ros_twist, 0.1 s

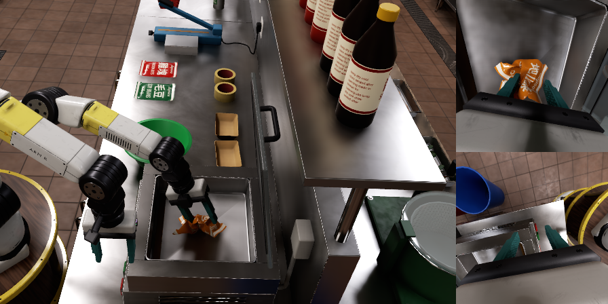R 224 -516 297, 0 0 -100, -71 71 0, 65. L 532 -505 165, 23 -34 -91, 53 -75 41, 61. Camera -106 -1097 1224, 57 47 -67, 69 -72 8

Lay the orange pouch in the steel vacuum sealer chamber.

right_twist: {linear: {x: 0.000, y: 0.000, z: 0.000}, angular: {x: 0.00, y: 0.00, z: 0.00}}
right_gripper: {position: 0.065}
left_twist: {linear: {x: 0.003, y: -0.003, z: -0.003}, angular: {x: 0.00, y: -0.02, z: 0.00}}
left_gripper: {position: 0.080}
